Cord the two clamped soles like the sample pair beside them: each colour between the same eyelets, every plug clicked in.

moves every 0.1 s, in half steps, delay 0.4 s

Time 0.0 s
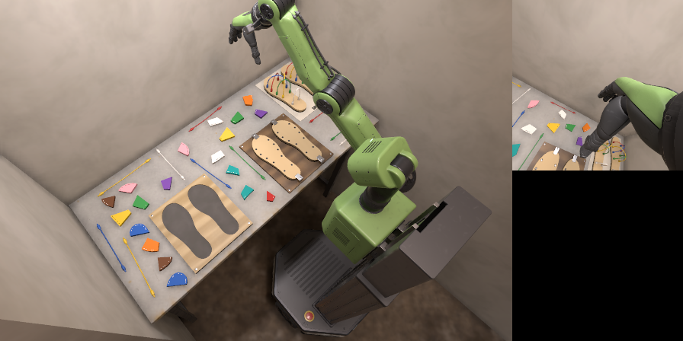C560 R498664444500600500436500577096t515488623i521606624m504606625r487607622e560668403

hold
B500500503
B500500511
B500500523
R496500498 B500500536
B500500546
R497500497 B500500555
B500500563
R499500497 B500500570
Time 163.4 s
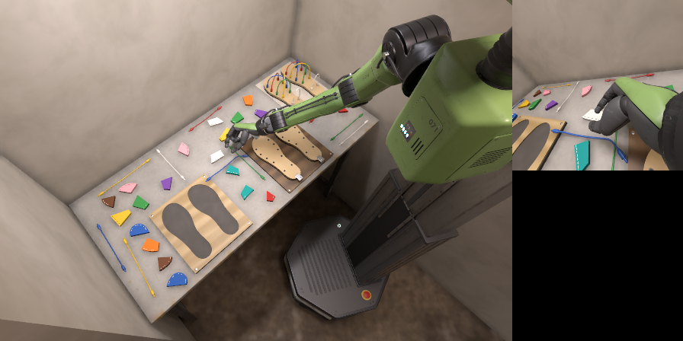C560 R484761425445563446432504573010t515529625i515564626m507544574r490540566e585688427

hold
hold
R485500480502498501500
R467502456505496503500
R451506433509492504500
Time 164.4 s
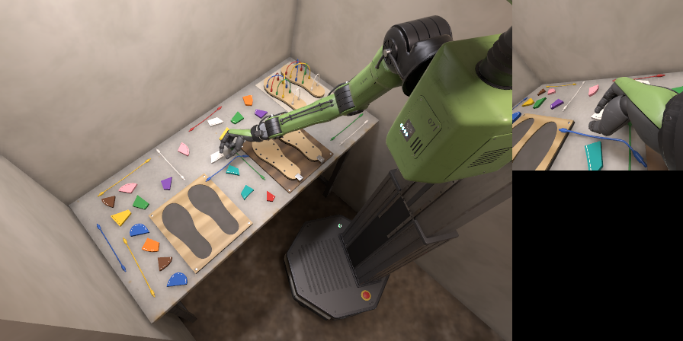C560 R474762411445565447428497570010t515529625i515564626m507544574r490540566e578692417

R497510483
R499504493
R501502498
hold
hold
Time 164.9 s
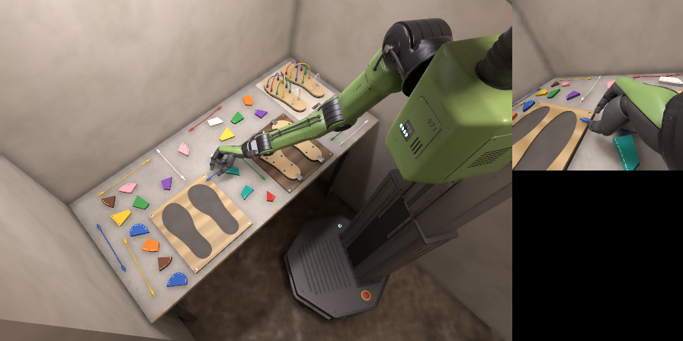C560 R469767400447567447425492565010t515529625i515564626m507544574r490540566e570693407

hold
hold
R502500501
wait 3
R492508498t500504499i500496499
R483518499t500508498i501492498m500500498r500501498
R478524494502502501500t500503499i500497499m499500500r500501500
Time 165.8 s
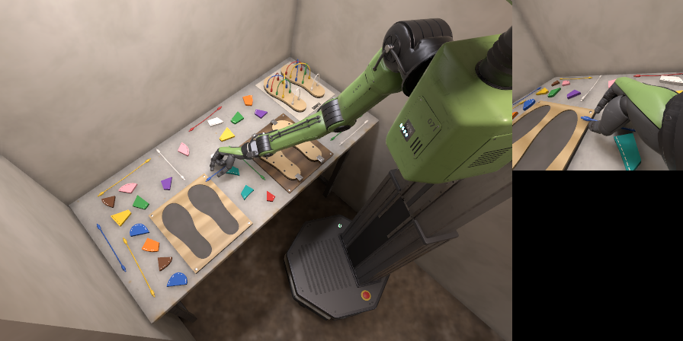C560 R469768400447567447425492565010t515529625i515564626m507544574r490540566e570693407

R479526493t500499501i500502501
R485518491r500500501
R493510492501500498500
R498506495
hold
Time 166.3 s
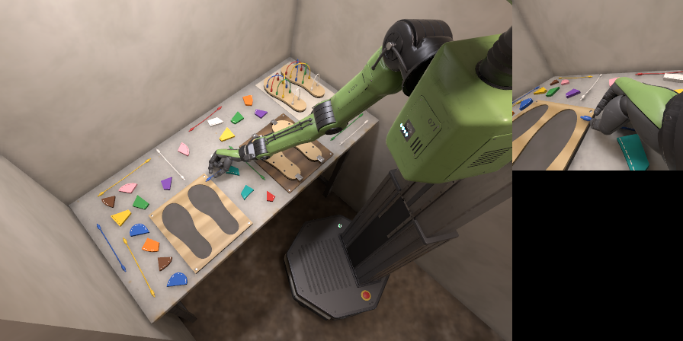C560 R465772399447567448425491566003t515534624i516560625m506544574r490541566e559691403

Ri499501500
hold
R499504497t500507500i500495500
hold
Rt500507499
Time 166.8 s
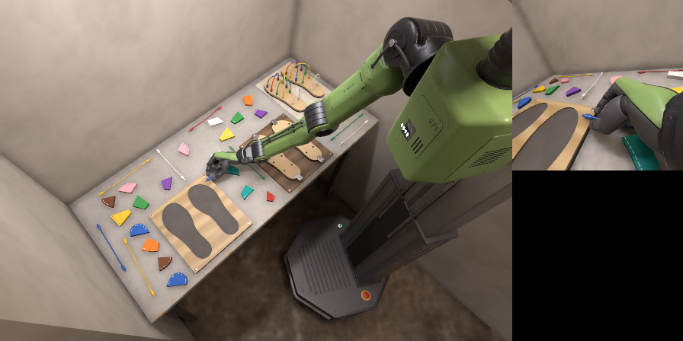C560 R464773398447567449425491566007t515531625i516562626m506544574r490541566e555690401

Rt500506500i501493500
Rt500505500
Rt500505500i501492499
Rt499507499i500497499
Rt500506498i501491498
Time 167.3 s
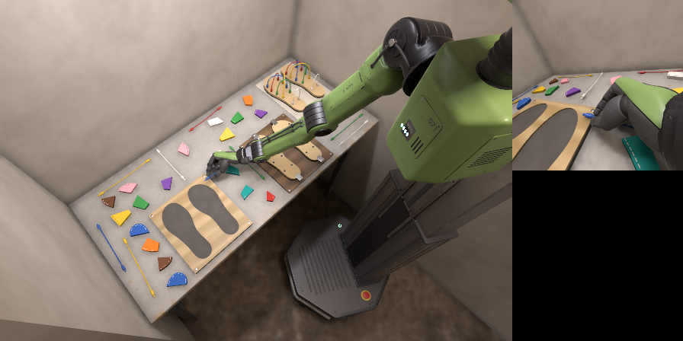C560 R464773399446567449426491566000t515539625i516558626m506544574r490541566e554690401

Rt501510496i502487496m501499498r500500498
Rt501510496m501500497r500500497
hold
Rm500500497r500500497
Rm500500497r500500497
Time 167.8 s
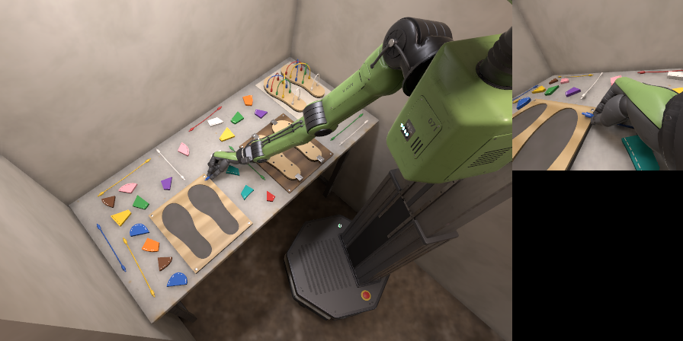C560 R464773398446567449425491566000t515540625i516555627m506544574r490541566e554690401

Rm500500497
R498500499500500500500m500500497r500501498
hold
Rr500501499
hold
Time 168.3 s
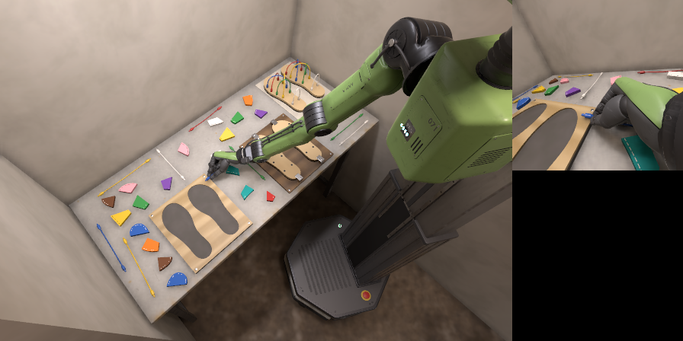C560 R464774398446567449426491566000t515539625i516555626m507544569r490541561e554690401

R500500500
hold
hold
hold
hold
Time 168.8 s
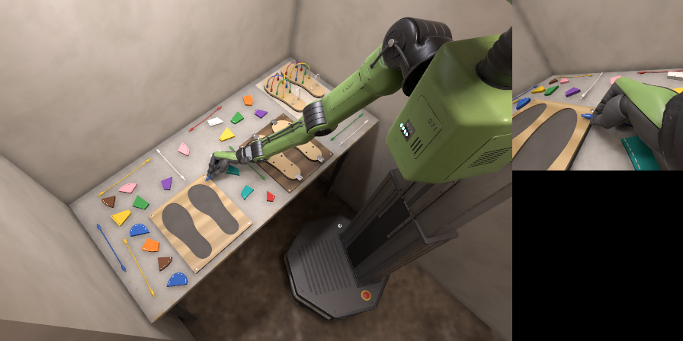C560 R464773399446567449426491566000t516539625i516554626m507544567r490542559e554690401

Rt500509497i502490497
Rt500503498i501497498m500500503r500499503
Rt500496499i500504499m500500506r500499505
Rt499494499i499507499m500500506r500499506
Rt499495499i499509498m500500505
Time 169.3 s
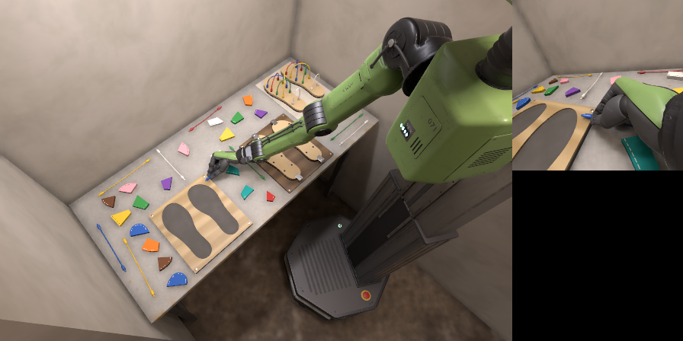C560 R464774399446567449426491566000t516539625i516554626m507544567r490542559e554690401

Ri499506499
Ri499502500
hold
hold
hold
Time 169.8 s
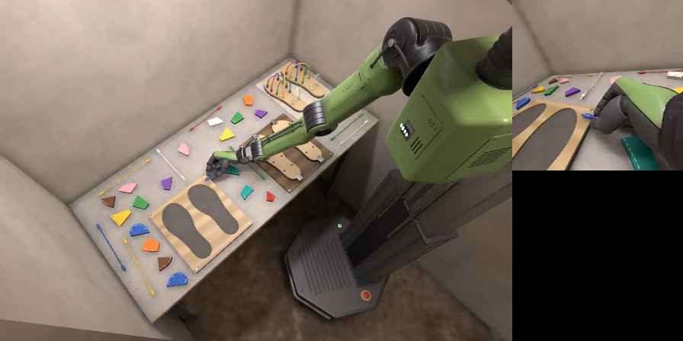C560 R464774399446567449426491566005t515533624i516561624m507544574r490541566e554690401

hold
hold
R501500494
R499502488t500503500i500497500
hold
Rt500504500i500496500
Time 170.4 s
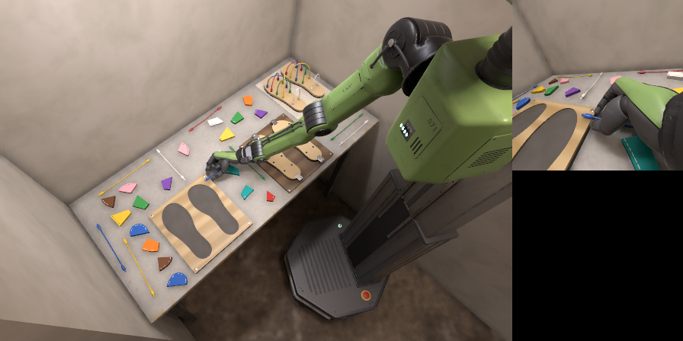C560 R464774399446567449426491566005t515532624i515561625m507544575r490541566e554690401

Rt500503500i500495500
R500502491499500497500t500503500i501495500
Rt500503501i501494500
R501504489t500503501i501493500
Rt500504500i501493499
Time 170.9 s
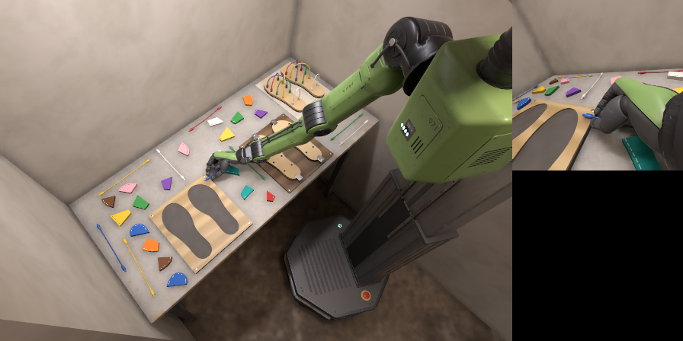C560 R464773398446567449426491566000t515536624i516559626m507544575r490541566e553689400

R500504491t500506500i501492498
Rt500507500i501491498
Rt500507499i501496499
Rt500505498i501491498m500500499
Rt501511496i503485495m500500497r500500498
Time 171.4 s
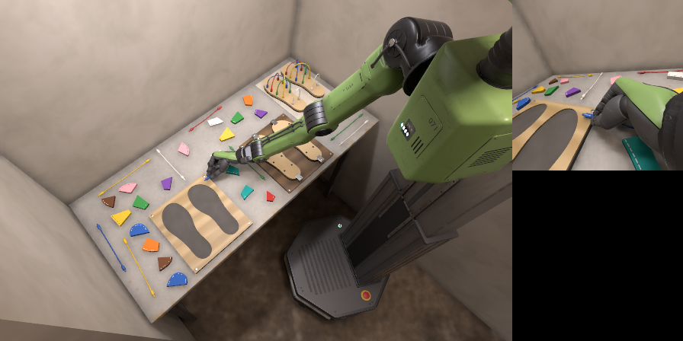C560 R464773398447567449426491566000t515539625i516556627m507544575r490541566e554690401

Rr500500497
Rm500500497
R498500499m500500497r500500497
Rm500500497r500500497
Rm500500497
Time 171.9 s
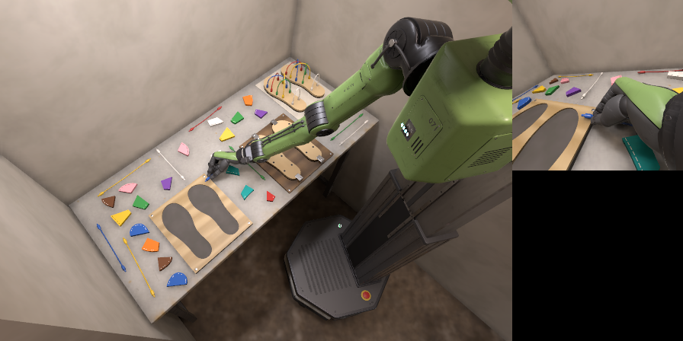C560 R464773398447567448425492566000t516541625i517555627m507544572r490541564e555690401

Rm500500497r500501498
R500500500
hold
hold
hold
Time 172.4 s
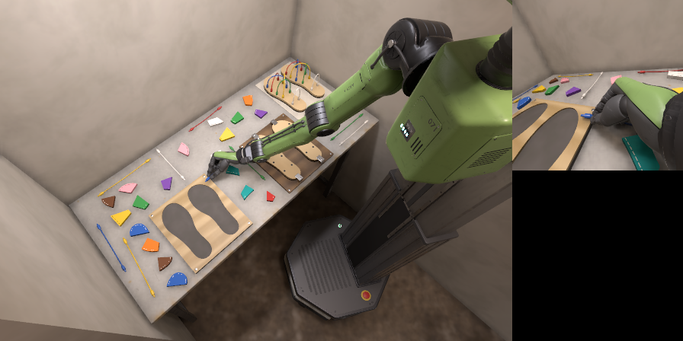C560 R464773398447567448425492566000t516541626i517555627m507544568r490541560e556690401

hold
Rt500510497i501488496m500500501
Rt499502499i500495498m500500504r500499503
Rt499494499i499503499m500500506r500499505
Rt499492499i498505499m500500506r500499506
Rt499491499i498506499
Rt500495499
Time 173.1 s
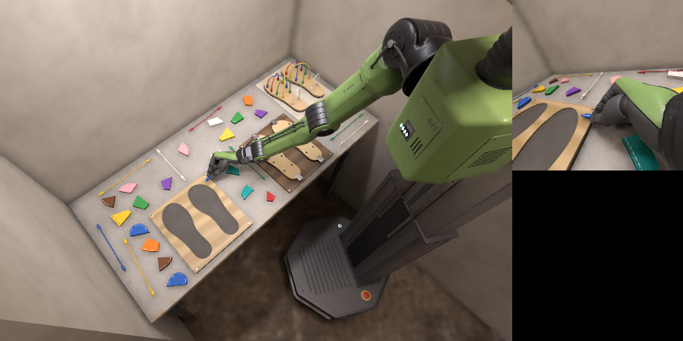C560 R464773398447567448425492566000t516541626i517556627m507544567r490542560e556691401

Rt500498500i500502500
hold
Rt500501500
Rt500501500
hold
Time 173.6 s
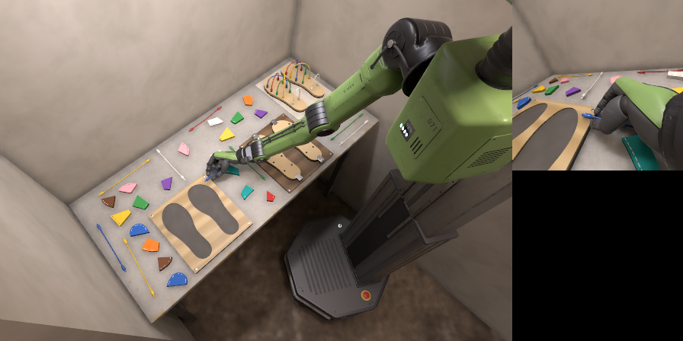C560 R464773398447567448425492566005t515532624i515561625m507544574r490540566e556691401

hold
R496504494
R493508490t500504500i500496500
R496506489t500505500i500495500
hold
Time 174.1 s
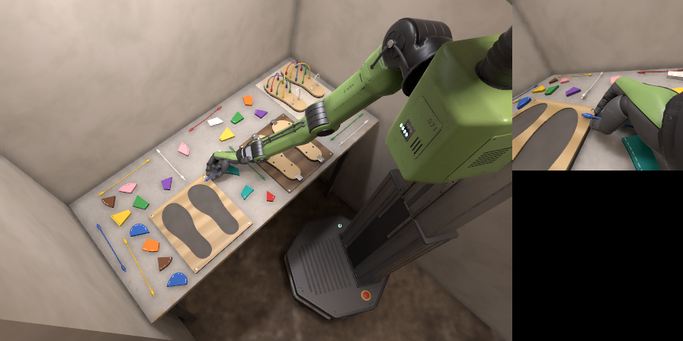C560 R464773398447567448425492566005t515533624i516561626m507544574r490540566e556691401

R498506486t500505500i501495500
Rt500504500i501494500
Rt500504500i501494500
Rt500505500i501492499
Rt500506500i501491498
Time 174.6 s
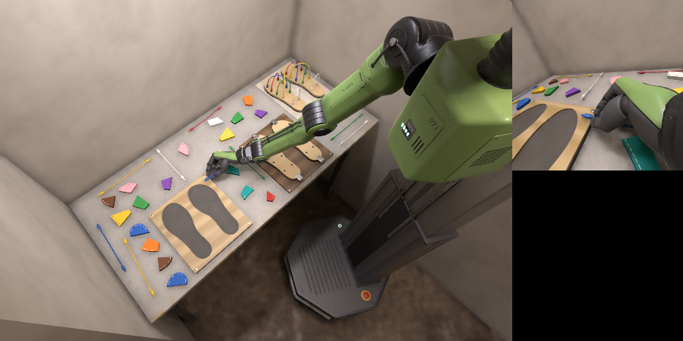C560 R464773399446567449426491566000t515537624i516558626m507544574r490540566e553689400

Rt500507500
Ri501494498
Rt502507497i502490497r500500499
Rt502513496i503484495m500500497r500500497
R498506486t502515495i503483494
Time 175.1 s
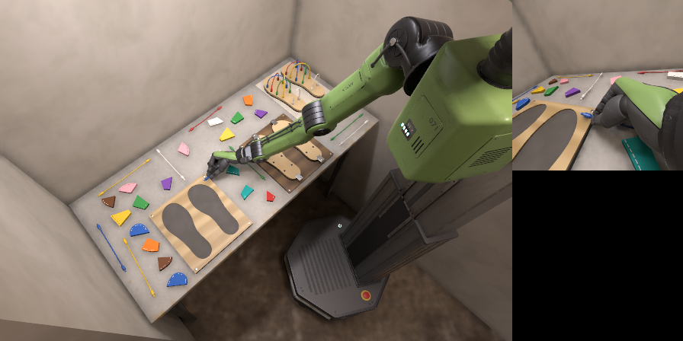C560 R464773399446567449426491566000t514541626i516555627m507544574r490540566e553689400

Rm500500497r500500497
Rm500500497r500500497
Rm500500497
Rm500500497r500500497
Rm500500497r500500497
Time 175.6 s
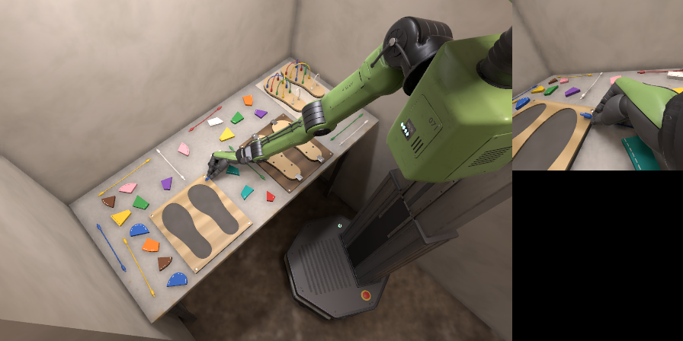C560 R464774399446567449426491566000t515541626i517554626m507544571r490540563e552689400

Rm500500497
Rm500500497r500501497
Rm500500497
hold
Rm500501498r499501499
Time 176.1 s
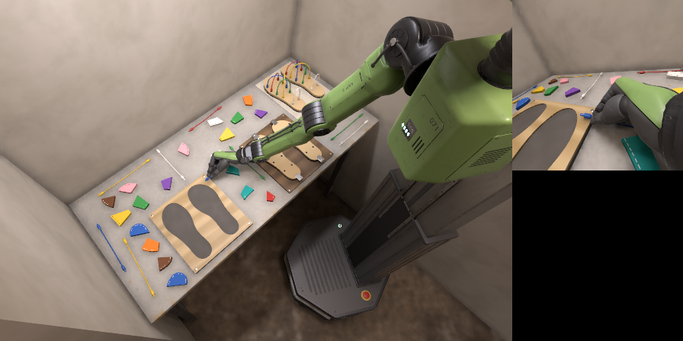C560 R464774399446567449426491566000t515541626i517555627m507544567r490540559e552689400

R496502498500500500500
Rr500502499
hold
hold
hold
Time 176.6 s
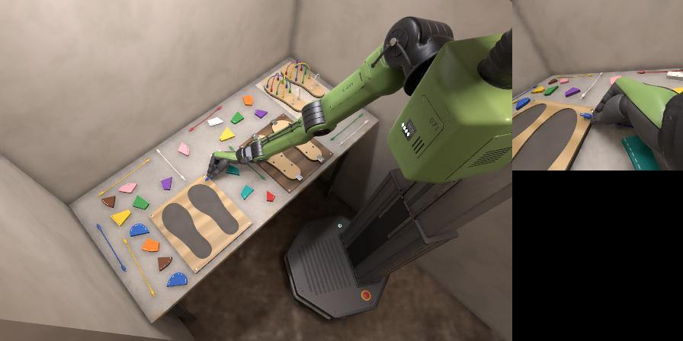C560 R464774399446567449426491566000t515541626i517555627m507544563r490542556e552689400

R498500499
hold
hold
hold
hold
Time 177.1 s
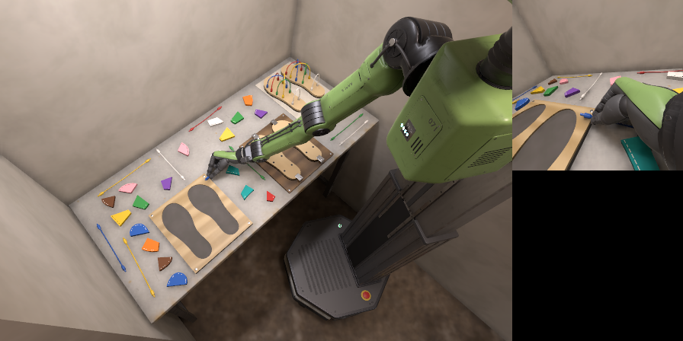C560 R463774399446567449426491566000t515541626i517554626m507545563r490544555e553689400

Rt501512496i501486495m500500501r500499501
Rt501502498i500496498m500499505r500498505
Rt501492499i499506499m500499506r500497509
Rt501489499i499509499m500498508r500499507
Rt501489499i499511499r500499506
